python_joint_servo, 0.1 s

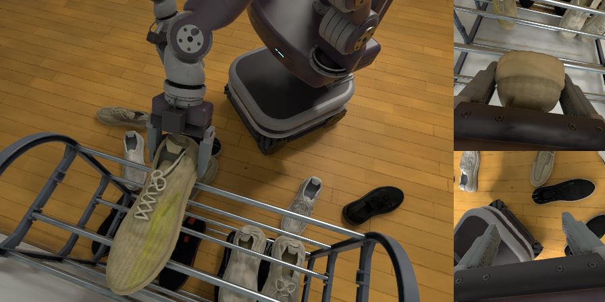R joints -11 27 13 106 35 39 108, 421 -35 455, -6 36 -93, 81 -53 -25, 94. L joints 6 29 -8 100 140 -36 -113, 565 327 606, 40 42 -81, -71 71 2, 88. Torso joints 204. Camera 574 552 1063, -20 -40 -90, -89 45 0
right.servo_j([-0.197, 0.469, 0.218, 1.859, 0.614, 0.675, 1.884])
right.gripper.move(0.094)
left.servo_j([0.105, 0.508, -0.136, 1.752, 2.447, -0.633, -1.973])
left.gripper.move(0.088)
torso.move(0.204)

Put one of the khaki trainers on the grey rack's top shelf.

right.servo_j([-0.197, 0.470, 0.218, 1.858, 0.613, 0.676, 1.885])
left.servo_j([0.151, 0.594, -0.135, 1.663, 2.440, -0.599, -2.005])
left.gripper.move(0.078)
